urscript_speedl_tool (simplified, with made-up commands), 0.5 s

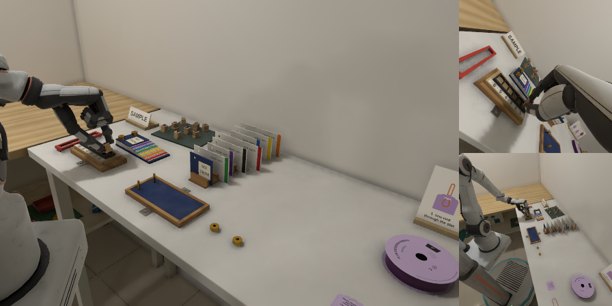R -320 372 800, 47 88 0, 52 -28 80, 0, tips 30 49 177, 30 83 180, 8 57 91, -14 53 84, -30 53 77. Base. Camera 444, 2 44 90, 100 -4 0

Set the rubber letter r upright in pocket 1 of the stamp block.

speedl(in_tool([0.007, -0.007, 0.006, 0.00, 0.00, 0.00]), a=5)
rq_move(255)
set_thumb([0.000, 0.000, 0.000])
set_index([0.000, 0.000, 0.000])
set_middle([0.000, 0.000, 0.000])
set_ring([0.000, 0.000, 0.000])
set_little([0.000, 0.000, 0.000])
set_base([0.000, 0.000, 0.000])
